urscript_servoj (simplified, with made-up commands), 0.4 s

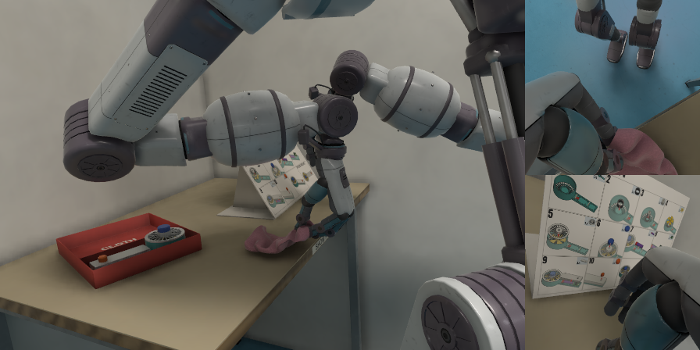R joints 48 26 -52 127 14 -97 50, 556 13 159, 1 0 -100, 99 17 1, 32, tips 22 32 153, 30 84 155, 6 84 154. L joints 62 43 -88 137 43 -98 -39, 345 134 55, 44 52 -73, 47 56 68, 0, tips 20 -48 153, 30 -65 155, 6 -64 154. Torso joints 524. Base. Camera -432 378 358, 96 -20 -21, -22 -97 -8
right: servoj([0.8321, 0.4554, -0.9037, 2.2122, 0.2507, -1.6932, 0.8813])
right: rq_move(187)
right: set_thumb([0.022, 0.032, 0.153])
right: set_index([0.030, 0.084, 0.155])
right: set_middle([0.006, 0.084, 0.154])
left: servoj([1.0796, 0.7559, -1.5399, 2.3905, 0.7476, -1.7080, -0.6770])
left: rq_move(255)
left: set_thumb([0.020, -0.048, 0.153])
left: set_index([0.030, -0.065, 0.155])
left: set_middle([0.006, -0.064, 0.154])
set_torso([0.524])
set_base([0.000, 0.000, 0.0000])

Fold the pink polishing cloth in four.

right: servoj([0.8328, 0.4551, -0.9039, 2.2122, 0.2504, -1.6942, 0.8811])
right: set_thumb([0.021, 0.031, 0.154])
right: set_middle([0.006, 0.085, 0.154])
left: servoj([1.0823, 0.7680, -1.5285, 2.3952, 0.7652, -1.6937, -0.6855])
left: set_thumb([0.023, -0.064, 0.148])
left: set_index([0.029, -0.052, 0.150])
left: set_middle([0.006, -0.060, 0.152])
set_base([0.000, 0.000, 0.0002])
